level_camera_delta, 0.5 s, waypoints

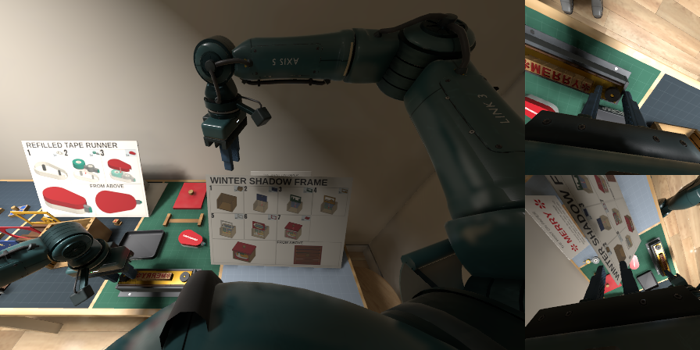R -74 267 336, 0 100 0, -30 0 -96, 26. L -395 548 168, 0 100 0, -98 0 -18, 36. Base. Head -17 43. Camera 608, 0 68 73, 100 0 0

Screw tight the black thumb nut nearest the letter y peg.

L484413496500500500510 B500500500
